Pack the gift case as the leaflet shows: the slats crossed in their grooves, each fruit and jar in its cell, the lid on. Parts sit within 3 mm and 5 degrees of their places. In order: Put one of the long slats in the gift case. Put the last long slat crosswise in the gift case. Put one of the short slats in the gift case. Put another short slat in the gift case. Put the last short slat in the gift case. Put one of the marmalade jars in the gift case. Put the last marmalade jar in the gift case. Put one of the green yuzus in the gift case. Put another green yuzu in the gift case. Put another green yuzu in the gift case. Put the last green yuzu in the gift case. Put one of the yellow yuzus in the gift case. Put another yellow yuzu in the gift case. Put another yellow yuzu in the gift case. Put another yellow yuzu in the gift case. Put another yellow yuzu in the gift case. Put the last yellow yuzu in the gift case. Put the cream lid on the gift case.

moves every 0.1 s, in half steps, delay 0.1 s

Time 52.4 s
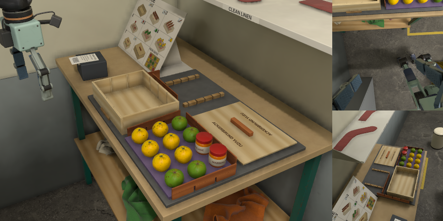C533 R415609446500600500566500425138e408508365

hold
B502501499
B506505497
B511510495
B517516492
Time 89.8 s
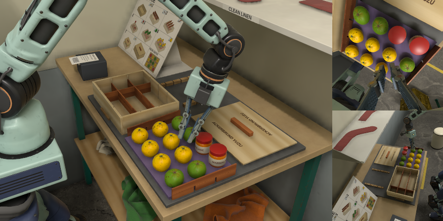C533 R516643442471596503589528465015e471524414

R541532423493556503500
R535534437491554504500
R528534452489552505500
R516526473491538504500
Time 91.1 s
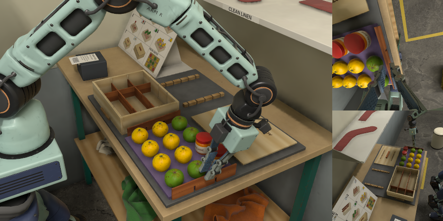C533 R528655421469594512547526416015e481534407

R500518500
R504512494496502497500
R506506489494502496496
R504506494494500496500
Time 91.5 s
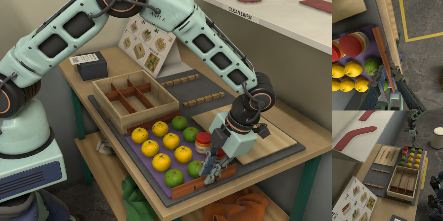C533 R528658421470595511547525415015e482536408

R499510503494498496495
R496512506492500497500
R496510506494500496500
R499506503496500497500
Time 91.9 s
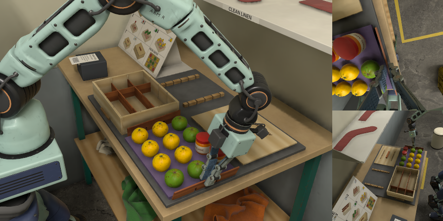C533 R528660421473596506547519414010e482535411

hold
hold
R500500500500500500490
hold
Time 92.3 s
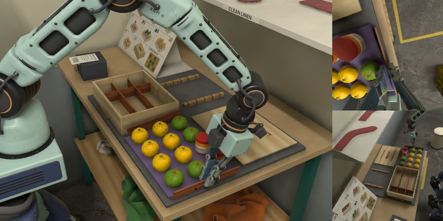C533 R528661421474596505548517414010e482535411

hold
hold
hold
hold
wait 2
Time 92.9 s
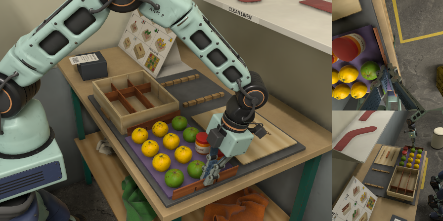C533 R528661421474596505548517414003e482535411

hold
hold
R500482500
R498462501
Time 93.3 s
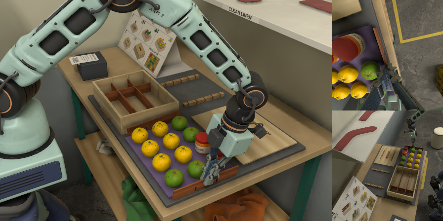C533 R528661421474596505547517414003e482535411

R493440510499500498500
R488426521496500497500
R475424545496500497500
R461430567496500495500
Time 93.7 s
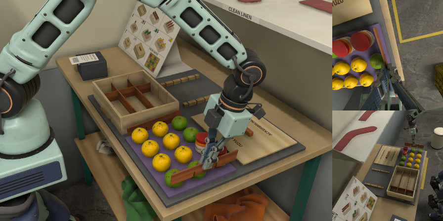C533 R525645426476597504548515413003e472525415

R450444583496500495500
R446460592496500495500
R444470597496500497500
R445476599495500498500
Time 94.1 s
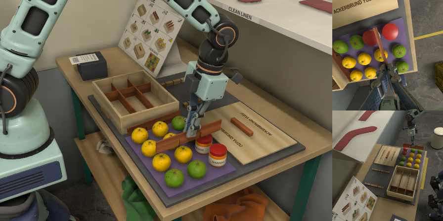C533 R515636443480598500548510413003e462517421

R445480601e471486529
R445484601496500500500e480492527
R445488601
R445492601496500502500
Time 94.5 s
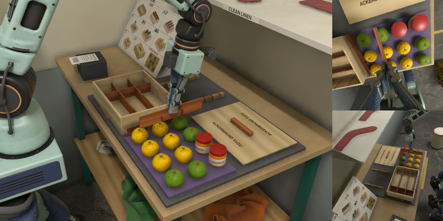C533 R501631468481598496549505413003e454513430

R446500602496500502500
R445506601497500499500
R444512603497500499500
R445518599497500499500
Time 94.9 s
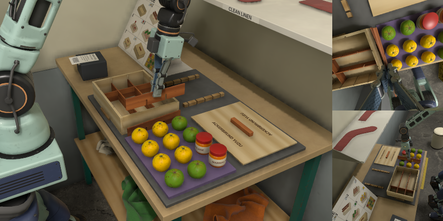C533 R489632490482598492549502413003e454515441

R449528594497500499500
R454534586
R468534559499500498500
R481530531
